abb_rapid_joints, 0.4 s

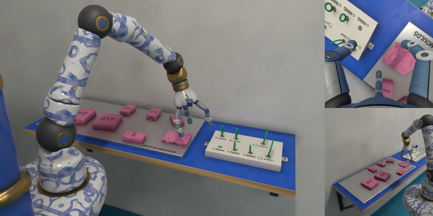R joints 25 21 -5 105 -21 46 -108, 443 -303 76, 0 -34 -94, -3 94 -34, 111, tips 0 -63 147, 55 32 147, -55 31 147. Torso joints 424. Base. Camera -530 -577 584, 85 35 -40, 38 -92 0
MoveAbsJ [25.3,21.4,-5.4,104.6,-21.4,45.7,-107.9], vmax, fine, tool0;
g_MoveTo 110.9;
Set_thumb [0.0,-63.5,146.8];
Set_index [55.1,31.6,146.7];
Set_middle [-55.0,31.5,147.0];
Set_torso [423.5];
Set_base [0.0,0.0,0.0];

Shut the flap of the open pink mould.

MoveAbsJ [25.4,22.0,-5.4,104.9,-21.5,44.8,-107.6], vmax, fine, tool0;
g_MoveTo 111.9;
Set_thumb [0.0,-63.7,146.9];
Set_index [55.6,31.8,146.7];
Set_middle [-55.5,31.7,146.9];
Set_base [-0.1,-0.1,0.0];
